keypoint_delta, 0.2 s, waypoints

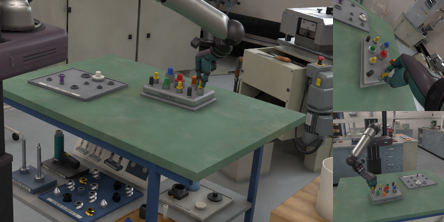R 155 535 1692, -3 100 9, -39 -9 92, 0, tips 14 36 124, 16 56 125, 7 45 63, -10 43 56, -22 42 51. Base. Camera 621, 3 36 93, 100 -7 0

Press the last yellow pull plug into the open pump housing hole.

R500501500498499504502500496t503518494i503484493m500500500r500500500l500500500 B500500500
